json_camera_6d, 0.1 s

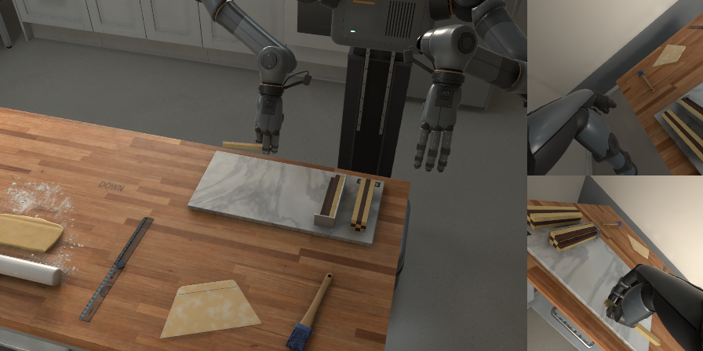R 23 -80 1507, -2 67 74, -16 73 -67, 7, tips 16 36 123, 25 59 124, 6 59 125, -13 41 59. L 351 -64 1227, 2 72 69, 27 -67 69, 96, tips 17 13 122, 29 -106 123, 6 -107 125, -18 -107 121. Base. Camera 1979, -2 -72 -69
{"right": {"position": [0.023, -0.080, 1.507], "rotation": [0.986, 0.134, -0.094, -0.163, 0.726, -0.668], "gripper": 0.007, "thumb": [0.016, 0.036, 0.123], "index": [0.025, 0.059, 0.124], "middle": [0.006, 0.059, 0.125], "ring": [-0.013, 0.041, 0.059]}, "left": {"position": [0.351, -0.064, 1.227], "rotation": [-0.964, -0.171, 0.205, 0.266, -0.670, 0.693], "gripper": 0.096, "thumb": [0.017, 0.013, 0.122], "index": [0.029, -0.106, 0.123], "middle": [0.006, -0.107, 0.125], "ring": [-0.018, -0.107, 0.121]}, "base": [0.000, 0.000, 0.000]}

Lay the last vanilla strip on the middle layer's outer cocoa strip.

{"right": {"position": [0.050, -0.082, 1.492], "rotation": [0.993, -0.046, 0.106, 0.106, 0.728, -0.677], "gripper": 0.000, "thumb": [0.018, 0.042, 0.122], "index": [0.025, 0.056, 0.123], "middle": [0.006, 0.057, 0.124], "ring": [-0.013, 0.041, 0.059]}, "left": {"position": [0.351, -0.064, 1.227], "rotation": [-0.964, -0.171, 0.205, 0.266, -0.670, 0.693], "gripper": 0.096, "thumb": [0.017, 0.013, 0.122], "index": [0.029, -0.106, 0.123], "middle": [0.006, -0.107, 0.125], "ring": [-0.018, -0.107, 0.121]}, "base": [0.000, 0.000, 0.000]}
